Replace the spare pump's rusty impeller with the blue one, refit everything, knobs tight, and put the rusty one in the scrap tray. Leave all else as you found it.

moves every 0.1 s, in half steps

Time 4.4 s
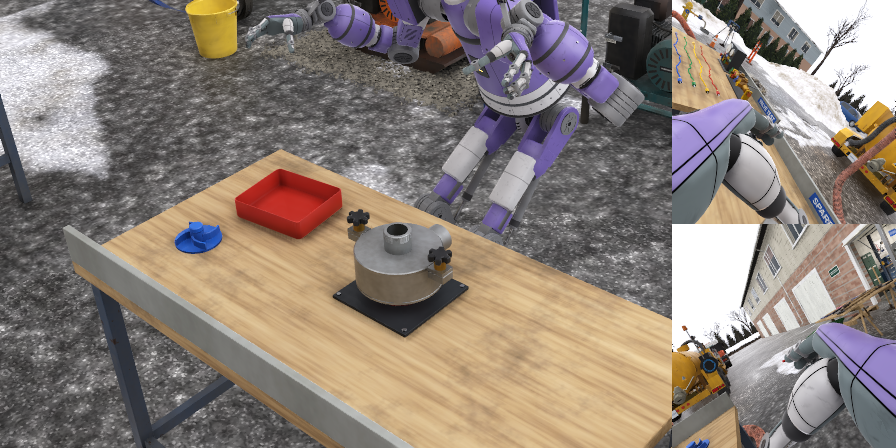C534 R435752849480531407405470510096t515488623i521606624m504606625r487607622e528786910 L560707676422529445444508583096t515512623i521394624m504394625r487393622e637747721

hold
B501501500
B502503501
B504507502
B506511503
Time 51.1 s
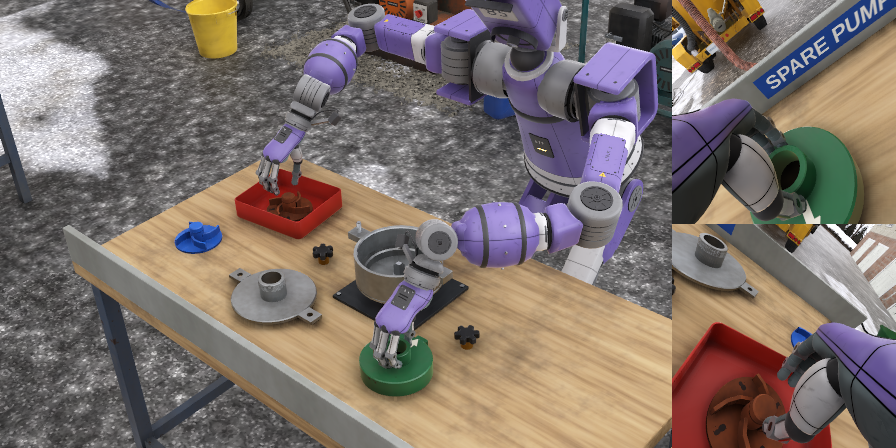C534 R447785717491600498426492434045t515517624i521577626m504577626r487577622e503726800 L506792573500600500570500572048t515485624i522421626m504422626r487429621e598744603

R450486474488520528500
R441496470487524526500
R431500466486526522500
R420500460486530518500
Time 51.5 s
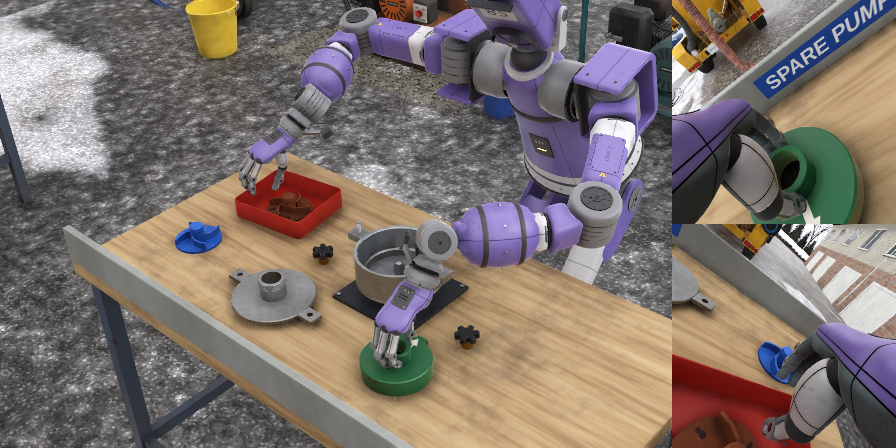C534 R434783710473596493419474448046t515516624i521577626m504577626r487578622e497727795 L506792573500600500570500572048t515485624i522421625m504422626r487429621e598744603

R411500456486532509500
R405498453488532500500e444498420
R409498456492532488500e447490408
R414496459498530481500
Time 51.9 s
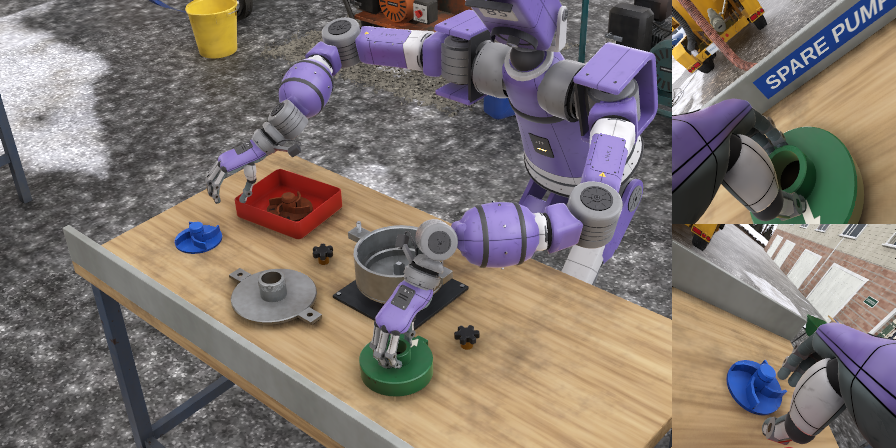C534 R415783701471595491410470469046t515516624i521577626m504577626r487578622e486727779 L506792573500600500570500572048t515485624i522421625m504422626r487429621e598744603

R427498465501526474500
R434496471503522472500
R444496475505520473500
R456498477507516475500
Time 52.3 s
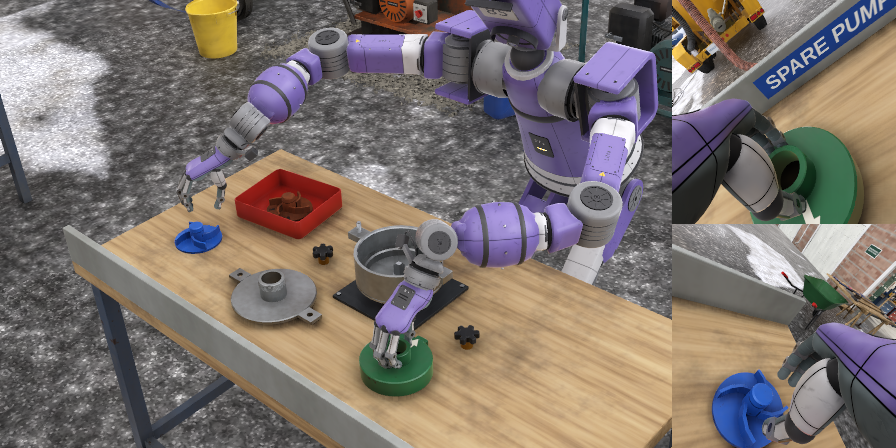C534 R402783695489599497402489485046t515516624i521577626m504577626r487578622e478725759 L506792573500600500570500572048t515485624i522421625m504422626r487429621e598744603

R467498481506512481500
R476498487505508487500
R487498495
hold
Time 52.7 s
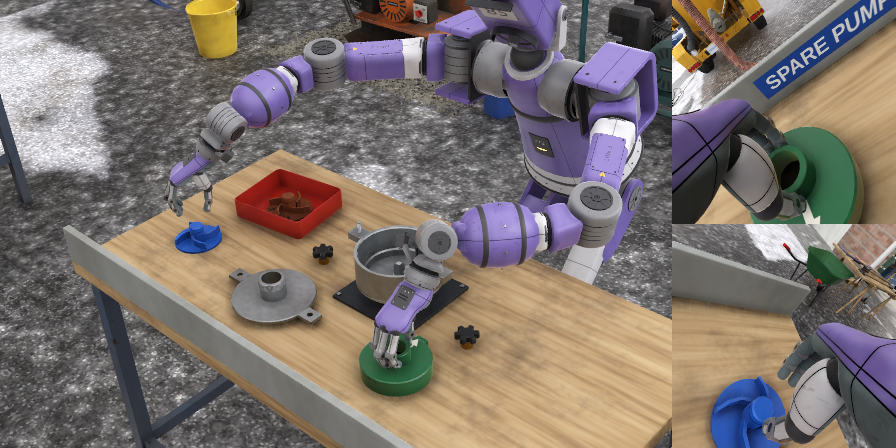C534 R397783693500600500400500491046t515516624i521577626m504577626r487578622e477725746 L506792573500600500570500572048t515485624i522421625m504422626r487429621e598744603

hold
hold
R502516500
R502534498498502500500
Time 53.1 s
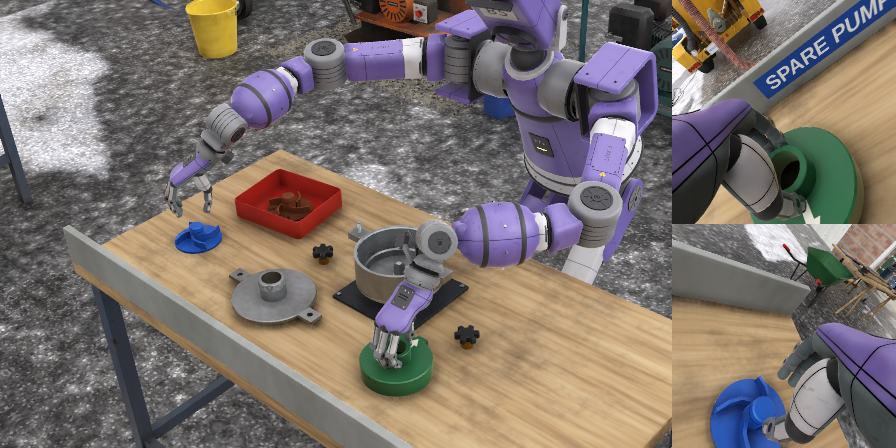C534 R397785693500600500400500491046t515516624i521577626m504577626r487578622e477725746 L506792573500600500570500572048t515485624i522421625m504422626r487429621e598744603

R502546498
R500546500t500503500i500496500m500496500r500497500
R500542502t500509500i500491500m500490500r500491500
R500534502t500512500i500487500m500487500r500488500
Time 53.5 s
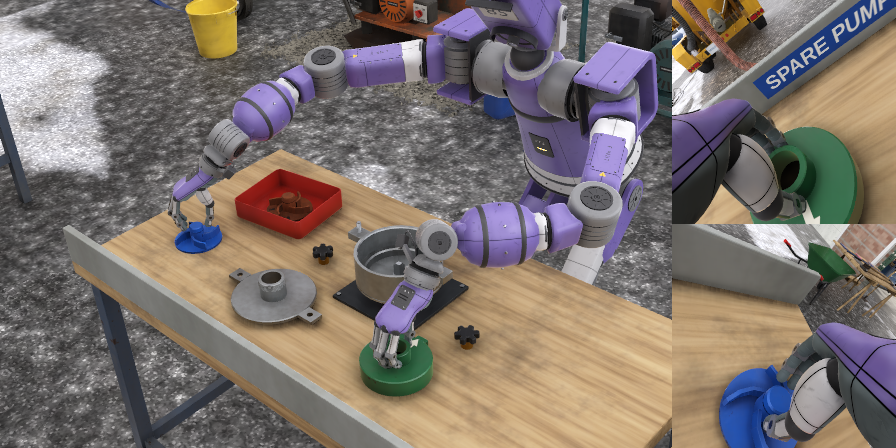C534 R397793692500600499400500492039t515519624i521573626m504573626r487575622e477729745 L506792573500600500570500572048t515485624i522421625m504422626r487429621e598744603

R502520500t500512500i500487500m500487499r500488500
Rt500511500i500488499m500491499r500488500
Rt500504499i500496499m500498499r500494500
Rt501513496i499492497m500496498
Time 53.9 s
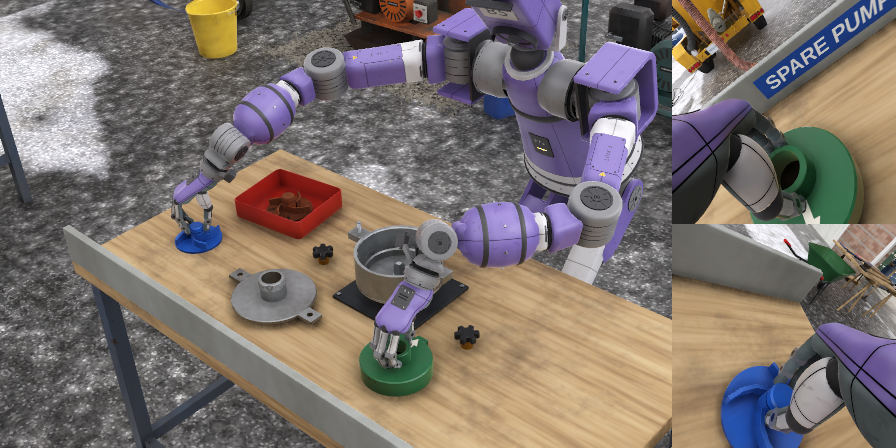C534 R397795692500600499400500492026t515525625i522566626m504565626r487560622e477730744 L506792573500600500570500572048t515485624i522421625m504422626r487429621e598744603

Rt502523492i499487495m500494497
Rt503524492i499486495m500493497
Rt503525492i499483495m500490497r500498500
Rr500497500
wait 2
R507480497500496500500
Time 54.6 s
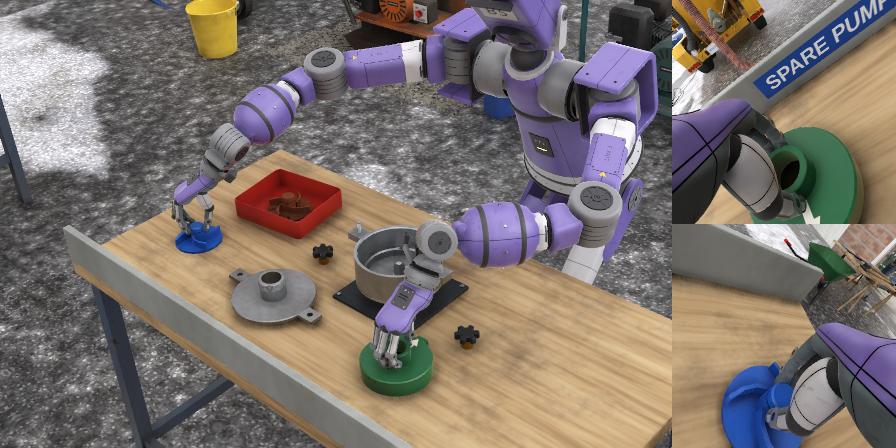C534 R397795692500600499400500492024t515526624i521565626m503565626r487557622e477730744 L506792573500600500570500572048t515485624i522421625m504422626r487429621e598744603

R518458491500490500500
R543444476500480500500
R572444463500474500500e502468543
R591448452500468500500e503470539
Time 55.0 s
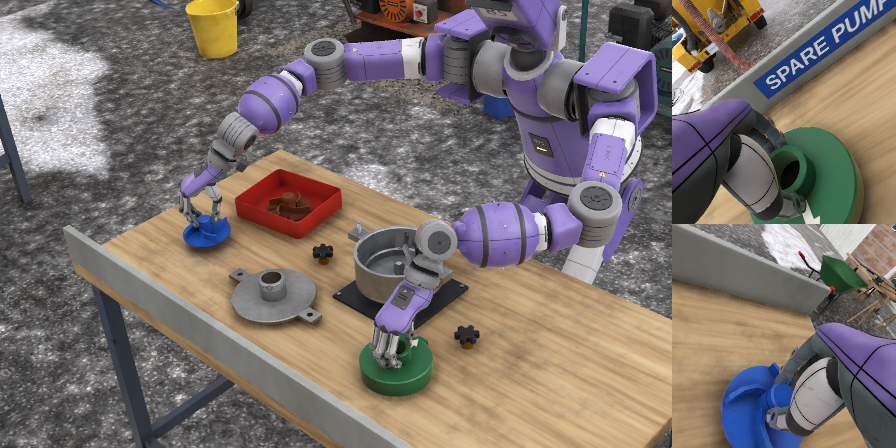C534 R403788689500600500402500482024t515526625i521566626m503565626r487557622e477726751 L506792573500600500570500572048t515485624i522421626m504422626r487429621e598744603

R597450450500466500500e504474533 Lt503467491i498521495
R597452450500466500500e505480527
R600452448498464500500e504482521
R598452448498466498500
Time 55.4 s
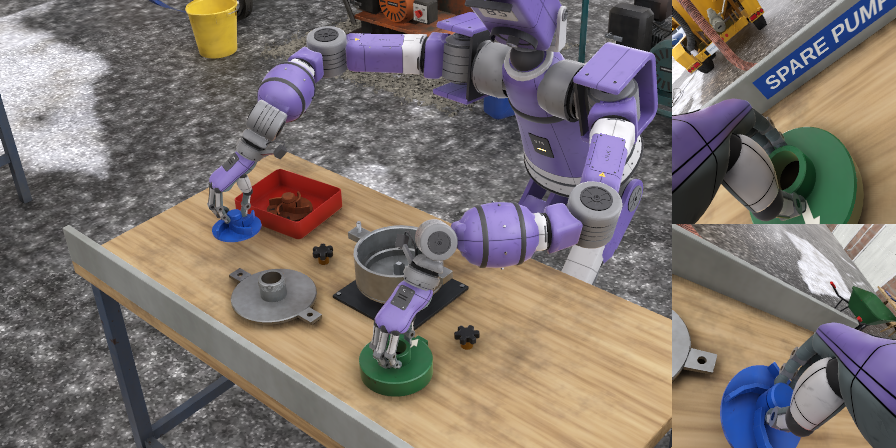C534 R425779678499600500410499457024t515526625i521566626m503565626r487557622e478721757 L506792573500600500570500571048t515485624i521421625m504422626r487429621e598744603

R600450446500464498500
R602452449500464498500
R597452450500466500500
R597452450500466500500t501525491m501491496
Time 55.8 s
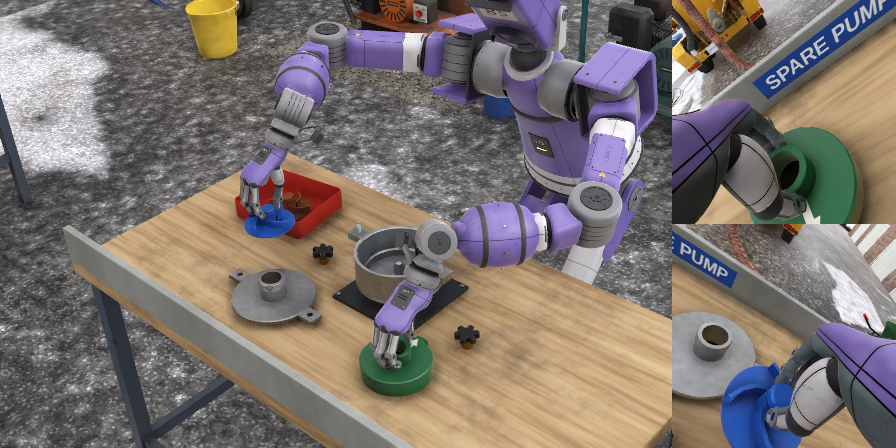C534 R445770667499600500423499436024t515526625i521566626m503565626r487557622e478719757 L506792573500600500570500571048t515485624i521421625m504422626r487429621e598744603

R597454450500466500500e500474480
R597454450500466498500
R600456448500466498500
R600462448500466498500
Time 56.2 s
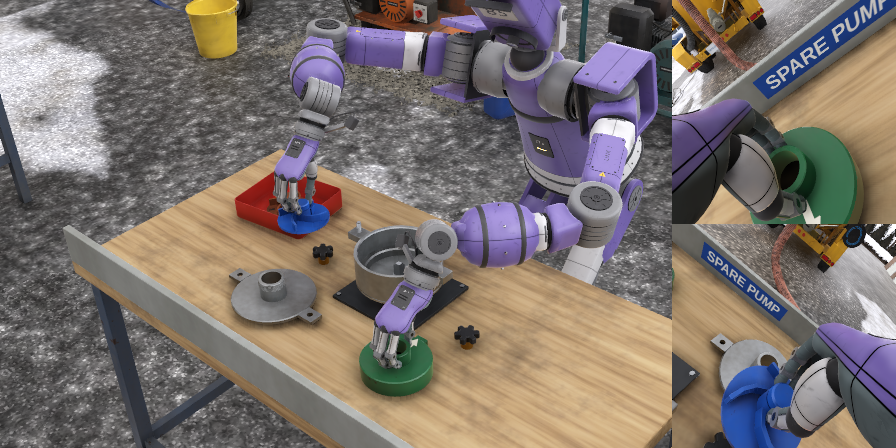C534 R465761656500600500441500419024t514527624i521566626m504565626r487557622e478714751 L506792573500600500570500572048t515485624i521421625m504422626r487429621e598744603

R602470447498466500500
R604480447498464500500e501482451
R606492447500464500500e503484444
R604498447500466500500e504490438
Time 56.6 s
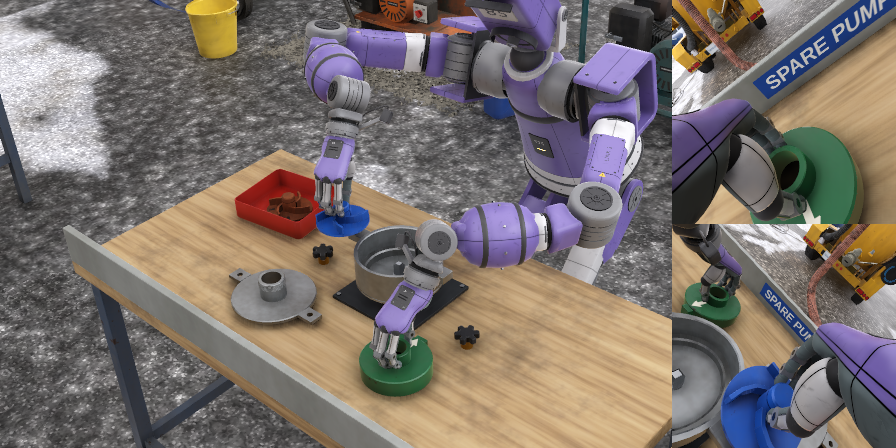C534 R486758644499600500463500407024t514527624i521566626m504565626r487557622e478711741 L506792573500600500570500572048t516485624i521421625m504422626r487429621e598744603

R602506447500468498500e507494432
R595518451500468498500
R583528459500470500500
R561528469498478500500
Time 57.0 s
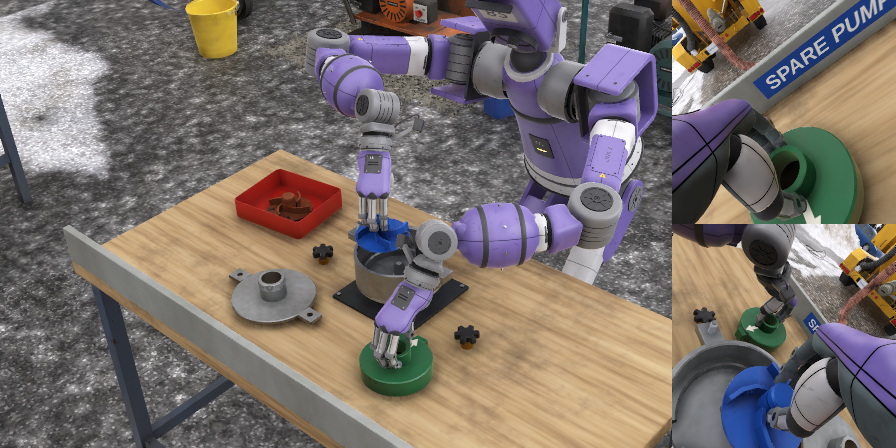C534 R505762634500600500485500401024t514527624i521566626m504565626r487557622e479711728 L506792573500600500570500572048t516485624i521421625m504422626r487429621e598744603

R541522479498484500500
R520512490 Lt501467491i499521496m501513497
hold
hold
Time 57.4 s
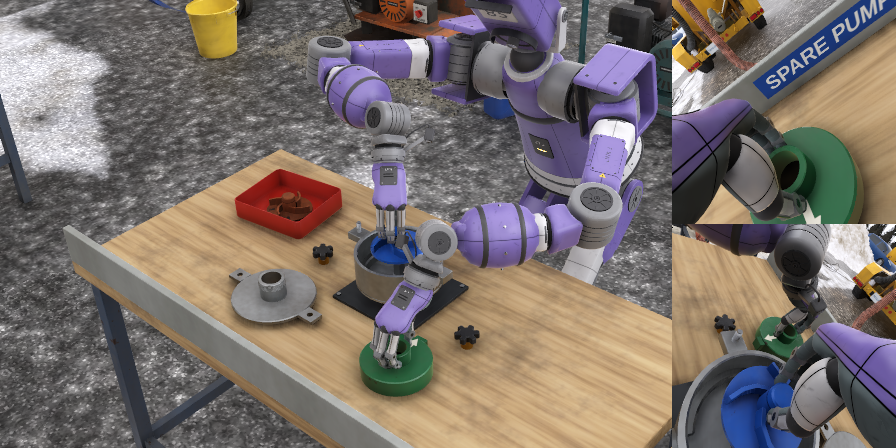C534 R511765631500600500492500400024t514527624i521566626m504565626r487557622e480713723 L506792573500600500570500572048t515485624i520421625m504422626r487429621e598744603

hold
R499502504500502500500
R499510506500504500500
R499522506
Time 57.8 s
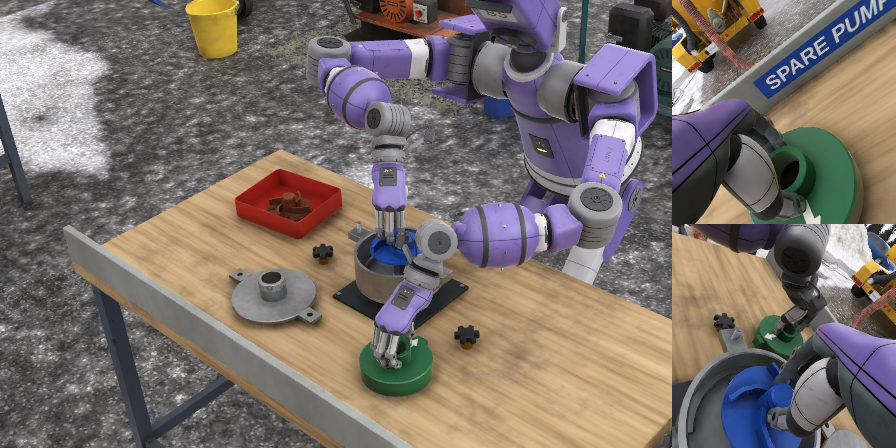C534 R511767631500600500490500400024t514527624i521566626m504565626r487557622e480714724 L506792573500600500570500572048t515485624i520421625m504422626r487429621e598744603

R500532502
R502532500
R502526500
R502518500
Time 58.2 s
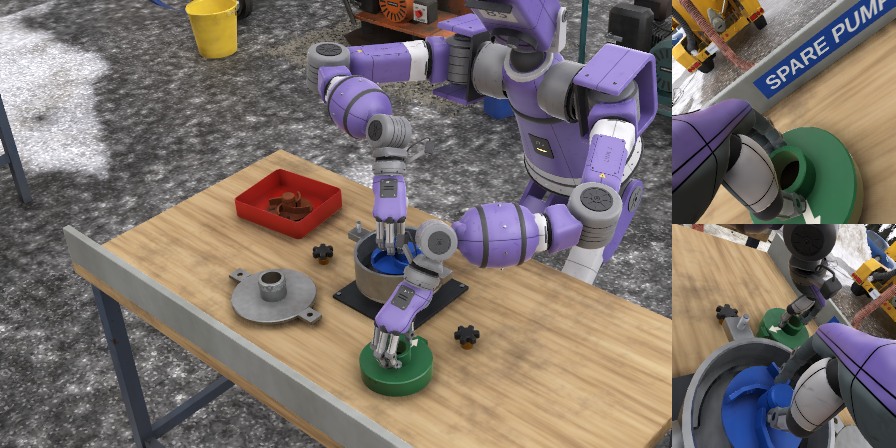C534 R511773631500600500490500400024t514527624i521566626m504565626r487557622e479718723 L506792573500600500570500572048t515485624i520421625m504422626r487429621e598744603

R500520502t503524492i499483494m501490496
R500524502
R500526502e500508498
R502528502
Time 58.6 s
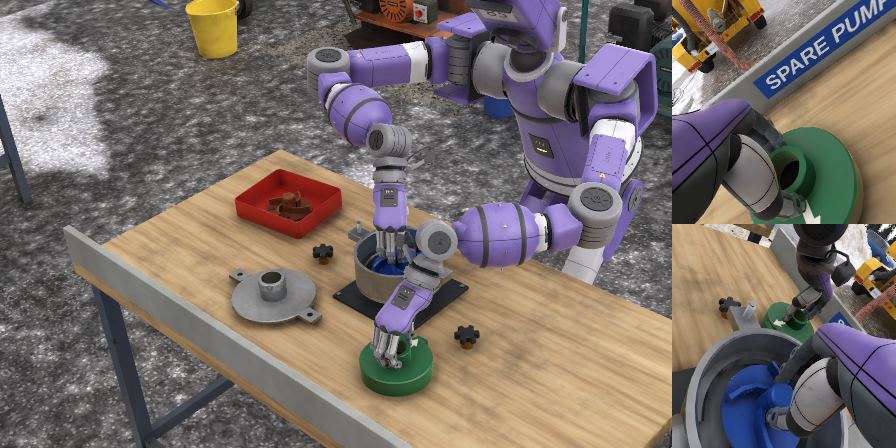C534 R511779632500600500490500400024t515526624i521566626m504565626r487557622e479720723 L506792573500600500570500572048t515485624i520421625m504422626r487429621e598744603

R500522500
R502516502
hold
R500502502
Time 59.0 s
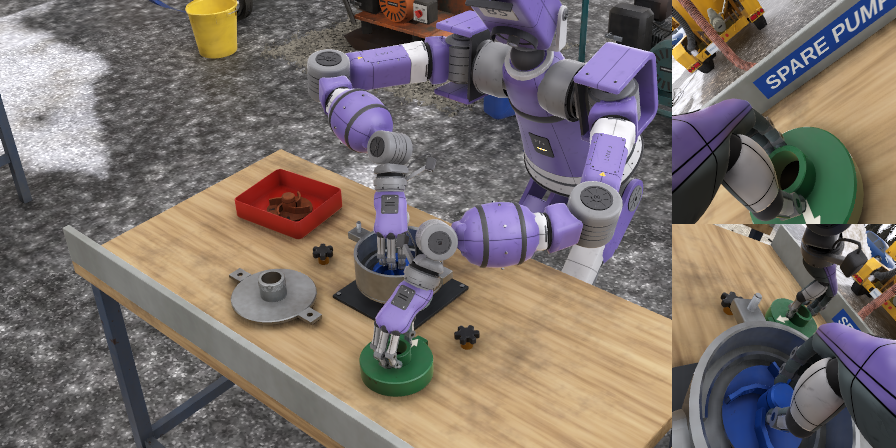C534 R511782631500600499490499400024t515526624i521565626m504564626r487557622e479722723 L506792573500600500570500572048t515485624i520421625m504422626r487429621e598744603

Lt500467492
R500506502t501519495i499488497m500493498
R500504502t500507499i500496499m500498499
R500500502t500499500i500501500m500501500r500501500
Rt500499500i500501500m500501500r500502500
Rt500498500i500501500m500502500r500503500
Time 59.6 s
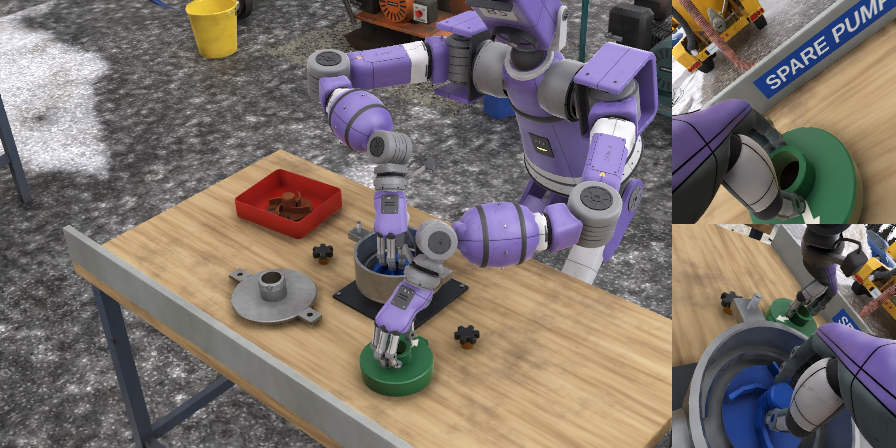C534 R511782632500600500490500400028t515524625i522567626m504566626r487558622e479722723 L506792573500600500570500572048t514485625i520421625m504422626r487429621e598744603

Rt500498500i500502500m500502500r500503500
R500498500t500495499i500506499m500506499r500507500
R500480500t500493500i499510499m500509500r500514500
R500462500t500495500i499507500m500507500 L500492500
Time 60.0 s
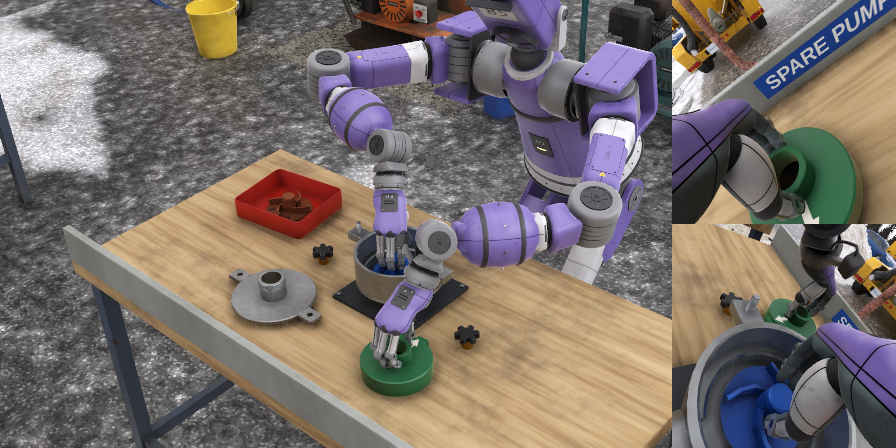C534 R510780632500600500490500401041t515519624i521575625m504574626r487569622e479721723 L506792573500600500570500572048t514485625i520421625m504422626r487429621e598744603

R502452502493504503500t500498500i500503500r500510500 L502472502
R499456504487510506500t500499500m500502500r500506500 L500446508
R491454504478514508500t500494500i500505499m500507499r500509500 L499412524
R480454506471516511500t500488501i500511500m500512500r500513500 L502394541t503467491
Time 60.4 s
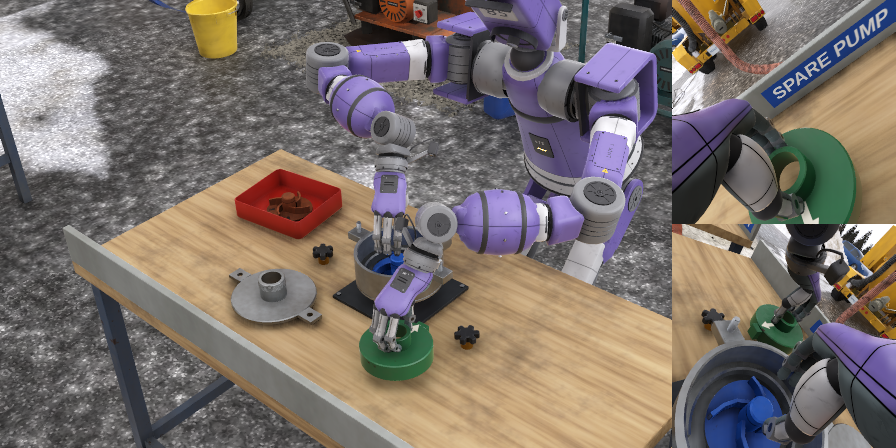C534 R509771631495599489483488402049t515515624i521579625m504579625r487580622e479718726 L506781576500600500570500572048t513485625i520421625m504422626r487429621e599741602

R464462507469518512500t500487500i500513500m500513500r500513500 L504388554
R452474507469520512500 L504388562e499452494
R438484506469522512500 L504394576e493452497
R427490506471524511500 L505412589e490460500
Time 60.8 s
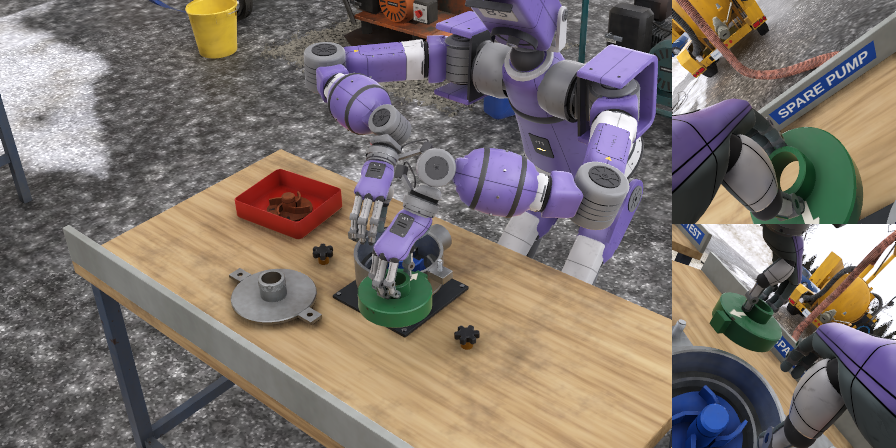C534 R499765632485594471473468409071t515504624i521590625m504590626r487590622e477722735 L507763587500600500570500572048t513485625i520421625m504422626r487429621e599732600

R416496504476528508500 L506436603e485472503
R402502503481532504500e499520526 L506454613e478480506
R396516502488534500500e499518516 L507478620e474490509
R398530502495532495500e501518504 L506492617e467496512
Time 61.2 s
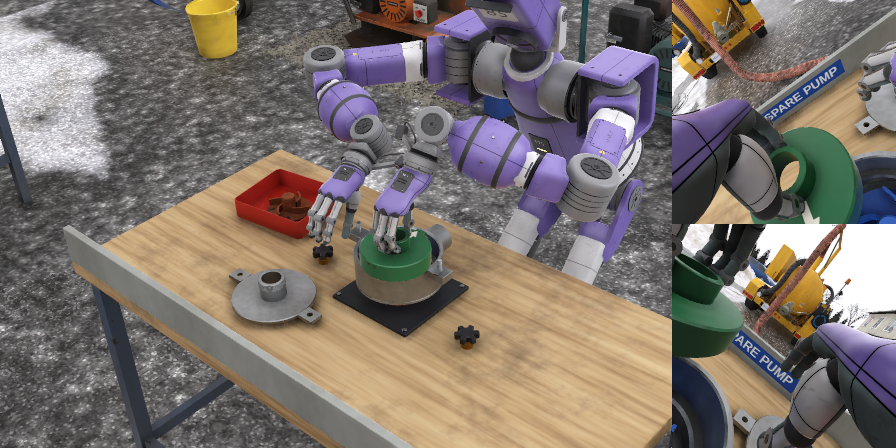C534 R477767632474589463453455424071t515504624i521590625m504590626r487591622e477727740 L509754612500600499570501571048t514485625i520421625m504422626r487429621e595728602

R404538500502532490500e502514492 L507512609e467506514
R409540498509530483500 L506526597e466514516
R421534497516528481500 L505532570t504467491i500521496e473518513
R431530497521524478500 L503526545e484518509
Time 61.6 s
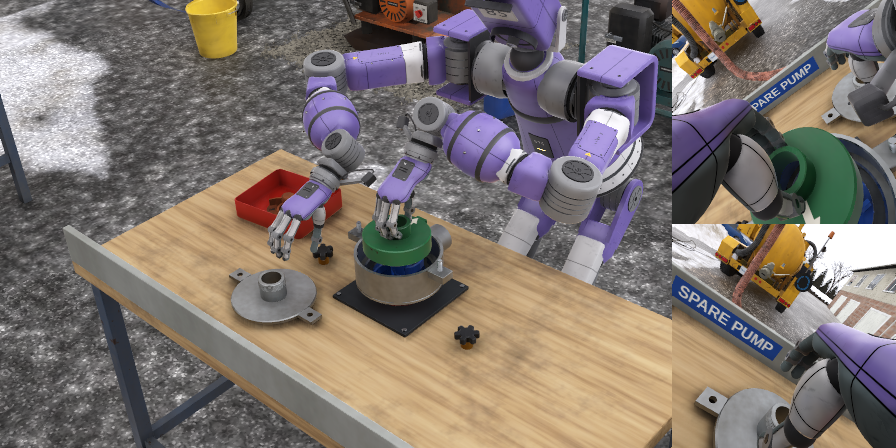C534 R460775633479595475434468432071t515504624i521590625m504590626r487591622e477728737 L510761630500600500570500572048t515485625i521421626m504422626r487429621e588731605

R440524496523520476500 L502512523e493508503
R444520497523518476500 L500498508e498500502
R451522499523516478500 Le500496498
R458514496520516481500
